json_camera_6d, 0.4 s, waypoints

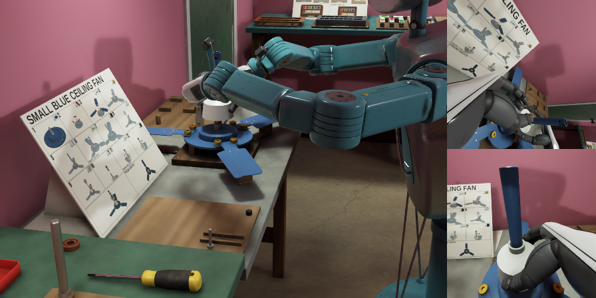R -14 -119 1632, -37 89 -27, -83 -19 52, 74, tips 15 3 124, 24 91 125, 7 93 125. L -44 -172 1460, 23 -35 91, 79 -48 -39, 17, tips 15 -31 124, 24 -63 125, 6 -63 126. Base. Camera 616, -2 -93 -36
{"right": {"position": [-0.014, -0.119, 1.632], "rotation": [-0.412, -0.416, -0.811, -0.833, -0.188, 0.520], "gripper": 0.074, "thumb": [0.015, 0.003, 0.124], "index": [0.024, 0.091, 0.125], "middle": [0.007, 0.093, 0.125]}, "left": {"position": [-0.044, -0.172, 1.460], "rotation": [-0.571, -0.804, -0.168, 0.788, -0.478, -0.389], "gripper": 0.017, "thumb": [0.015, -0.031, 0.124], "index": [0.024, -0.063, 0.125], "middle": [0.006, -0.063, 0.126]}, "base": [0.000, 0.000, 0.000]}

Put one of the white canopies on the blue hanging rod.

{"right": {"position": [-0.014, -0.088, 1.644], "rotation": [-0.412, -0.416, -0.811, -0.833, -0.188, 0.520], "gripper": 0.059, "thumb": [0.017, 0.021, 0.124], "index": [0.023, 0.082, 0.125], "middle": [0.007, 0.085, 0.125]}, "left": {"position": [-0.044, -0.172, 1.459], "rotation": [-0.571, -0.804, -0.168, 0.788, -0.478, -0.388], "gripper": 0.016, "thumb": [0.015, -0.031, 0.124], "index": [0.024, -0.063, 0.125], "middle": [0.006, -0.063, 0.126]}, "base": [0.000, 0.000, 0.000]}
